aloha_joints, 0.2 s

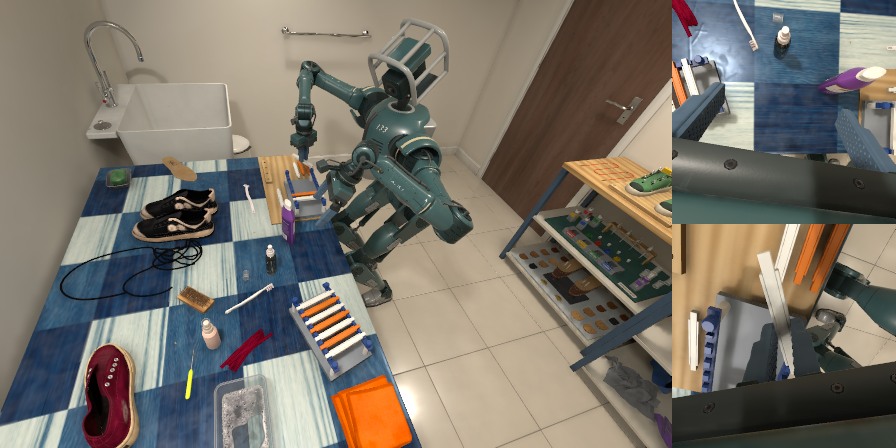R joints 109 41 -105 122 -79 80 -44, 365 -134 861, -1 0 -100, -85 -52 0, 15. L joints 94 83 -63 117 92 -90 24, 428 369 1015, 50 -8 -86, -18 -98 -1, 110. Torso joints 267. Base. Camera 622 1001 1594, -27 -67 -69, -96 28 10
[1.637, 1.452, -1.100, 2.049, 1.602, -1.565, 0.426, 1.00, 1.895, 0.724, -1.838, 2.128, -1.383, 1.401, -0.766, 0.14, 0.267, 0.000, 0.000, 0.000]

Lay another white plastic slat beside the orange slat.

[1.637, 1.452, -1.099, 2.049, 1.602, -1.565, 0.426, 1.00, 1.869, 0.569, -1.782, 2.049, -1.370, 1.411, -0.970, 0.10, 0.267, 0.000, 0.000, 0.000]
